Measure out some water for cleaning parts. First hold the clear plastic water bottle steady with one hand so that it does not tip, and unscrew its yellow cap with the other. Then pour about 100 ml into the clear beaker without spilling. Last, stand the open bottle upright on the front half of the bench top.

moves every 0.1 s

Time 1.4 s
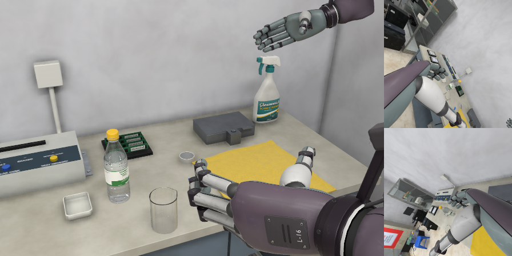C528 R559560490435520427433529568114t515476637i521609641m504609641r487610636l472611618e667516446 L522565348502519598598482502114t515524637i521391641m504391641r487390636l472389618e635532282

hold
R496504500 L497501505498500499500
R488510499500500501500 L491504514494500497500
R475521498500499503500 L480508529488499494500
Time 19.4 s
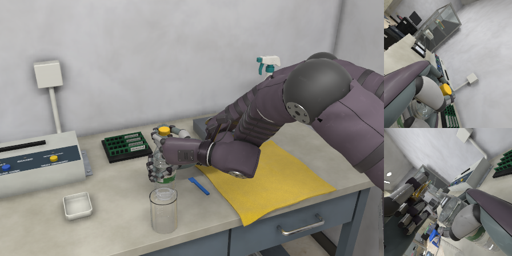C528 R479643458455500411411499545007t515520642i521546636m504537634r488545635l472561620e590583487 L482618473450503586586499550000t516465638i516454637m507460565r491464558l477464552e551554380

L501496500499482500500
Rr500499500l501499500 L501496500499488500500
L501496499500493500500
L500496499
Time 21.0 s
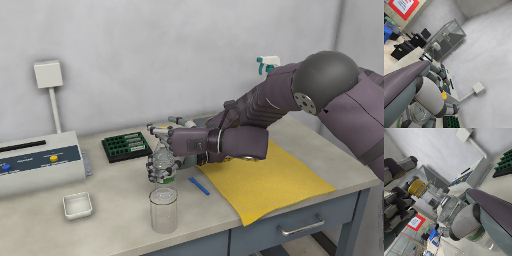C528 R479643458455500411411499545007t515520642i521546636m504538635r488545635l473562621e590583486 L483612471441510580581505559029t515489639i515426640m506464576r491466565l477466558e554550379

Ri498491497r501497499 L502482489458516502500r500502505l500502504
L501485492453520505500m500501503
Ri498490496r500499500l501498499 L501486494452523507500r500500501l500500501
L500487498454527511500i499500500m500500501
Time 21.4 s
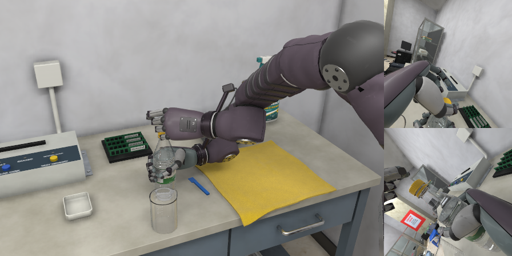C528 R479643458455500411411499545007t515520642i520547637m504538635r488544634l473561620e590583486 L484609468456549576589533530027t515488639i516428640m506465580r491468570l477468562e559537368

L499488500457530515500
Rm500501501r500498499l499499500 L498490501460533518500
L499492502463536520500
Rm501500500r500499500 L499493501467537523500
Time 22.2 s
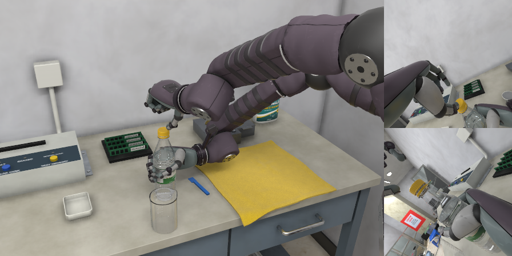C528 R479643458455500411411499545006t516521642i520547637m504537635r488545635l472561620e590583486 L485607468470584545542554427027t515488639i515428640m506465580r491468570l477468562e559533358

L501500499487535524500
L501500499490534523500
L501500498492533522500
L500501497494535523500
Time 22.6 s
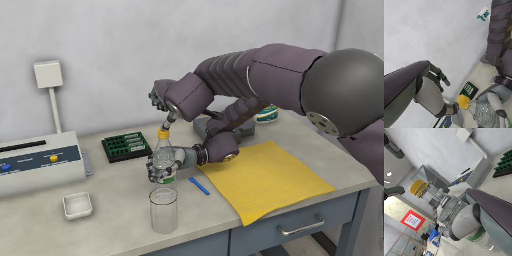C528 R479643458455500411411499545005t516521642i520547637m504537635r488545635l472561620e590583486 L485608468464582545493546411027t515488639i515428640m506465580r491468570l477468562e545543345

L500502497495537525500e457559473
L498504496497541527500
L498505495500543528500
L497509494503545528500
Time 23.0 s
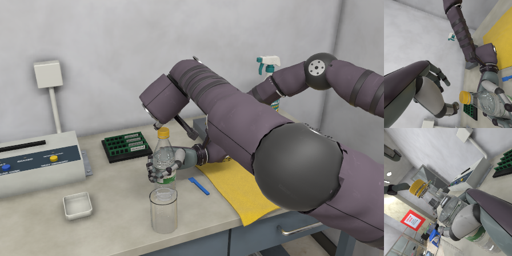C528 R479643458455501411411499545005t516521642i520547637m504537635r488545635l472561620e590583486 L485609468464574557441529425027t515488639i515428640m506465580r491468570l477468562e531563337

L496512494506546528500
L495516495508546527500
Rt499514499m500501500r500499499l501499500 L495519495509543524500
L497519497508533517500
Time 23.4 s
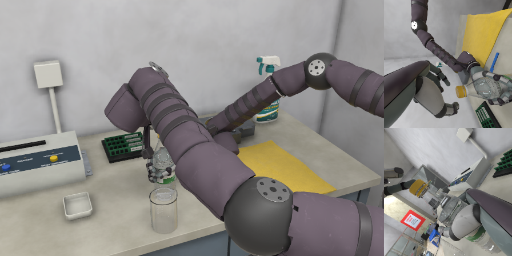C528 R478643457455501411411499545006t516521642i520547637m504537635r488545635l472561620e590583486 L484613467479558578405507469027t515488639i515428640m506465580r491468570l477468562e525584344

L499516498505520510500
Rt499514499i499490497r500498499l500498500 L500510499503509504500
L501504499501503501500
Ri500489496m500499500l500499500
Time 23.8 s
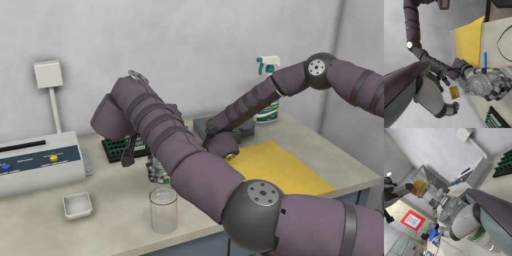C528 R479643457455501411411499545008t515520642i519548637m504538635r488544634l472561620e590583486 L484617467489553584401499487027t515489639i515428640m506465580r491468570l477468562e526589351

Rt500515498i500487494r500500501
Rm500500501l500498500
Ri499489496
hold
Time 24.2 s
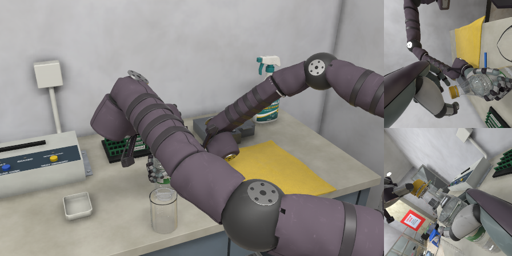C528 R479643457455500411411500545006t515521642i521546636m504538636r488545635l472561621e590583486 L484617467489553584401500487027t515489639i515428640m506465580r491468570l477468562e526589351

L501500499
L501501499
R501499499
hold
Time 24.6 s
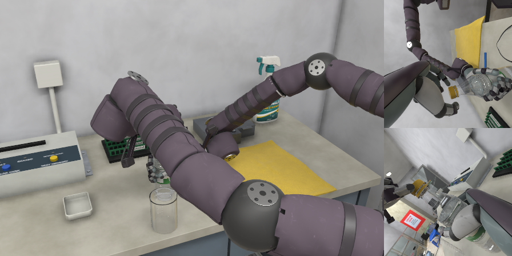C528 R479643457455500411411500545006t515521642i521547637m504538636r488545635l472561621e590583486 L484617467489553584401500487027t515488639i515428640m506465580r491468570l477468562e526589351

hold
Ri498490496m500499499 L502499499t500495500i500505500
L503499499t500489500i500511500
L503499499t500489500i500511500
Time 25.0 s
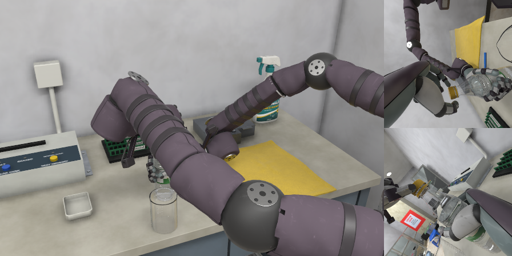C528 R479643458455500411411500545006t515521642i520547637m504538635r488545635l472561621e590583486 L484618467489553584401500487020t515484639i515433640m506465580r491468570l477468562e526589351

Lt500490500i500510500
L502499499500498500500t501499500i501503499m500500499
L503499500500495500500t501490497i502511495m500500496r500499497l500500498
L503499500499490499500t502481495i503519492r500500496l500499497
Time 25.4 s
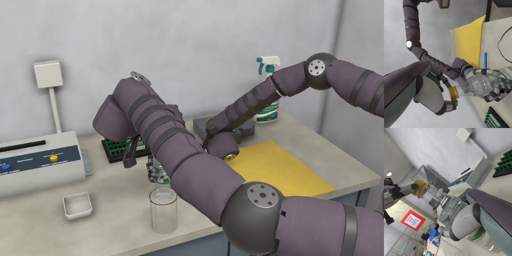C528 R479643457455500411411499545006t515521642i520547637m504538635r488545635l472561621e590583487 L485618467487553584401500485014t515481640i515438640m507465578r491468569l477468562e525589349

L504498500495484499500t502479494i502519492m500500496r500500496
L505496502485477495500t502476494i502521492m500500496r500499496l500499497
L506494505475471490500m500500496l500499497
L505493507471465485500t503477494m500500496r500499497l500499497
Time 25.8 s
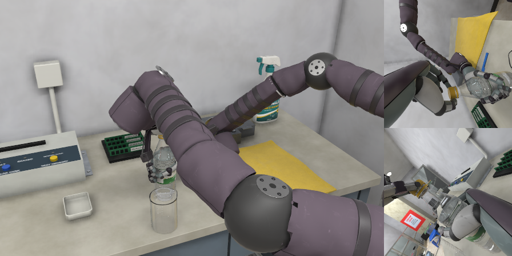C528 R479643457455501411411499545006t515521642i520547637m504538635r488545635l472561621e590583487 L485618467472566570408501462012t514479639i515440639m507465573r491466564l477467558e526579345

L504493508472460482500m500500496r500499497l500499497
L502494507477456481500
L501494506481454481500i503520493m500499496r500499497l500499497
L500495505486452482500
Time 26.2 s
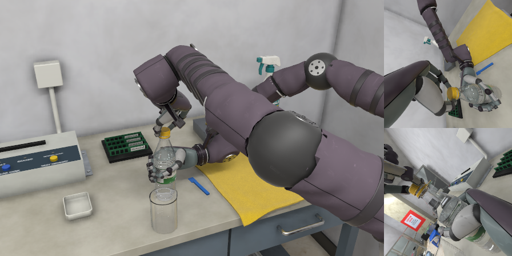C528 R479643457455500411411499545006t515521642i520547637m504538635r488545635l472561621e590583487 L485617468464588530437501422012t513479639i515440639m507464568r491465560l477465554e535562355

Rt500515499r500499498l501498499 L500496505490450482500t505477494m500499498r500499497l500499498
L500497504494449483500
Rr501498498 L499497503497449483500
L498497502499449484500
